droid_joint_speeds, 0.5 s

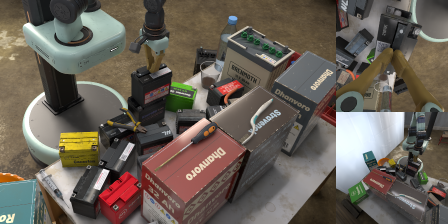R joints -29 19 118 0 43 127, 289 125 227, 1 0 -100, -99 15 -1, 0. Torso joints 349. Camera 898 -480 915, -46 52 -72, 70 71 7

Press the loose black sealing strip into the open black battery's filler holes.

[0.01, 0.01, 0.01, 0.00, -0.02, -0.01, 1.00, 0.000]
